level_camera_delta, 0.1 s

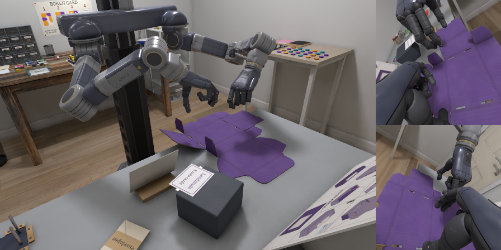R 25 341 724, 10 99 4, 93 -11 34, 67, tips 15 4 124, 23 85 125, 6 86 125, -10 40 66, -21 39 60. L 161 380 777, -4 100 -5, 63 7 77, 31, tips 16 -15 108, 16 -78 108, 6 -44 75, -10 -40 66, -21 -39 60. Base. Camera 473, -2 50 87, 100 5 0

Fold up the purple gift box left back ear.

R507525506498498504489t500507500i500497500m500496500r500500500l500500500 L525502493500500500498t499497500i500504499m500500499r500499499l500500499 B500500500
